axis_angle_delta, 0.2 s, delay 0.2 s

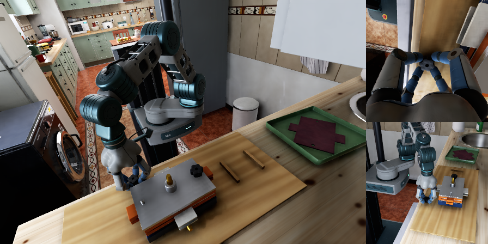R 387 -218 32, 0 0 -100, 83 -56 0, 30, tips 0 -25 157, 28 0 158, 0 24 158, -26 0 158. Base. Camera 798 -184 484, -76 31 -58, 45 89 -11

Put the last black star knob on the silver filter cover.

position: 0.0 0.0 3.6; rotation: 0.00 0.00 1.00 8.1; gripper: 1.1; thumb: 0.0 1.8 -0.9; index: -2.9 0.0 -1.5; middle: 0.0 -2.8 -1.6; ring: 3.0 0.0 -1.7
base: 0.0 0.0 0.0
